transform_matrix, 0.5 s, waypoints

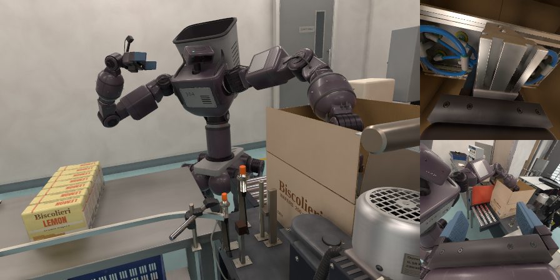R 495 -80 476, -28 96 -7, 89 29 35, 94. L 626 728 67, -1 0 -100, -71 -70 0, 40. Camera 1385 734 433, -82 -49 -29, -49 87 -8
right matrix: -0.358 0.889 -0.284 0.495 -0.034 0.292 0.956 -0.080 0.933 0.352 -0.075 0.476; gripper: 0.094
left matrix: 0.700 -0.714 -0.006 0.626 -0.714 -0.700 0.005 0.728 -0.008 0.001 -1.000 0.067; gripper: 0.040

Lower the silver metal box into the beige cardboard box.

right matrix: -0.360 0.889 -0.284 0.495 -0.033 0.292 0.956 -0.080 0.932 0.353 -0.075 0.476
left matrix: 0.700 -0.714 -0.007 0.624 -0.714 -0.700 0.004 0.726 -0.008 0.002 -1.000 0.067; gripper: 0.068
